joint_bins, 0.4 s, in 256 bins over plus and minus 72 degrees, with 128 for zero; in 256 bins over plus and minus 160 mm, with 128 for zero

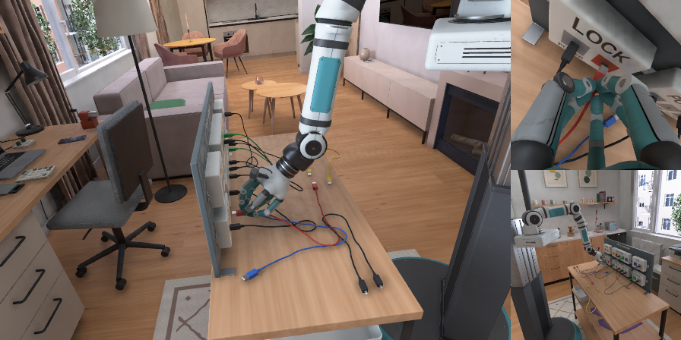R joints -47 75 93 19 -34 103, 537 443 903, 60 38 -71, 31 -92 -23, 10, tips 0 -13 145, 11 -4 145, 7 10 145, -7 13 146, -13 -5 145. Torso joints 943. Base. Camera 146 1029 1410, 45 -75 -48, -88 -47 -9

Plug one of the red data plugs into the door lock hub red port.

128 129 125 128 129 127 12 128 128 128 128 128 128 128 128 128 128 128 128 128 128 128 128 128 128 128
